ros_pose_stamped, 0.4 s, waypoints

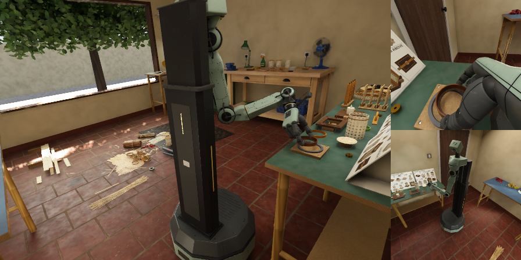R 158 -482 55, -8 -64 -77, -99 12 0, 55, tips 20 5 149, 19 107 150, 8 53 80, -13 50 71. Base. Camera -828 -713 499, 67 64 -37, 67 -74 -8
pose: {position: {x: 0.1577, y: -0.4824, z: 0.0553}, orientation: {x: 0.623, y: -0.703, z: 0.228, w: 0.256}}
gripper: {position: 0.0550}
thumb: {thumb_x: 0.0195, thumb_y: 0.0054, thumb_z: 0.1491}
index: {index_x: 0.0189, index_y: 0.1065, index_z: 0.1502}
middle: {middle_x: 0.0079, middle_y: 0.0526, middle_z: 0.0797}
ring: {ring_x: -0.0134, ring_y: 0.0503, ring_z: 0.0707}
base: {forward: 0.0000, left: 0.0000, turn_left: 0.000}

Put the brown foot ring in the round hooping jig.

pose: {position: {x: 0.1572, y: -0.4968, z: 0.0524}, orientation: {x: 0.632, y: -0.710, z: 0.205, w: 0.235}}
gripper: {position: 0.0404}
thumb: {thumb_x: 0.0190, thumb_y: 0.0082, thumb_z: 0.1494}
index: {index_x: 0.0191, index_y: 0.1029, index_z: 0.1504}
middle: {middle_x: 0.0079, middle_y: 0.0526, middle_z: 0.0796}
ring: {ring_x: -0.0133, ring_y: 0.0495, ring_z: 0.0714}
base: {forward: -0.0001, left: 0.0000, turn_left: -0.001}
